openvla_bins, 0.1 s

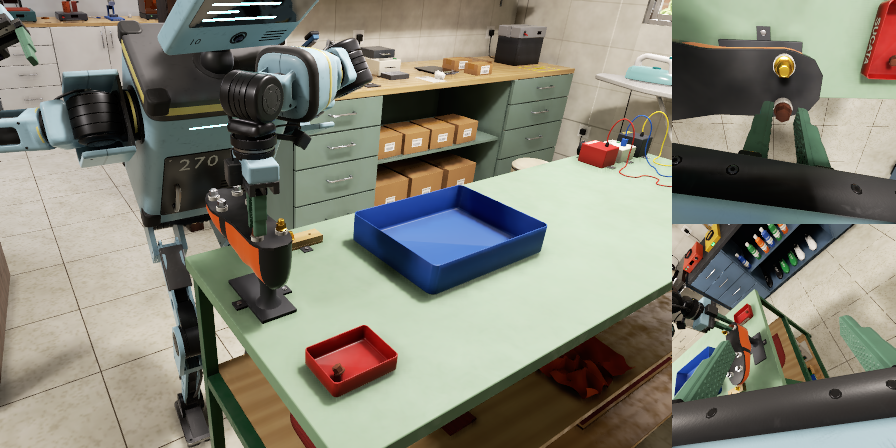R -565 -252 827, 50 78 -37, -86 48 -14, 110. L -129 0 817, -3 90 44, 38 42 -82, 23. Base. Camera 1354, 4 -89 -45

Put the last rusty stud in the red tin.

128 128 128 128 128 128 255 128 128 128 127 165 146 53 128 128 128
